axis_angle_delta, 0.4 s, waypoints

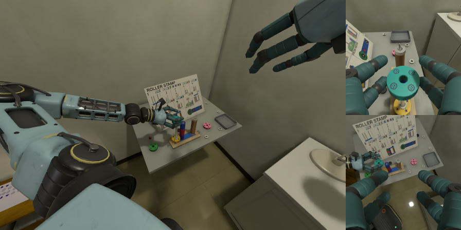R 447 75 532, 42 50 -76, 76 -65 0, 42, tips 19 -29 131, 19 29 131, -19 29 131, -19 -28 131. L 459 320 210, 81 -41 -41, -45 -89 0, 44, tips 19 30 131, 19 -30 131, -19 -31 131, -19 31 131. Base. Head 40 41. Camera 117 56 606, 57 49 -66, 65 -76 0

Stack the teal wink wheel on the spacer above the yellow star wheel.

right position: 0.0 0.0 0.0; gripper: 4.2; index: 0.0 0.0 0.0; middle: 0.0 -0.1 -0.1; ring: 0.0 0.0 0.0
left position: -0.1 0.1 -8.0; rotation: 0.41 -0.50 -0.77 0.7; gripper: 4.4; thumb: 0.0 0.1 0.0; index: 0.0 0.0 0.0; middle: 0.0 1.1 -0.2; ring: 0.0 -1.1 -0.2
base: 0.0 0.0 0.0
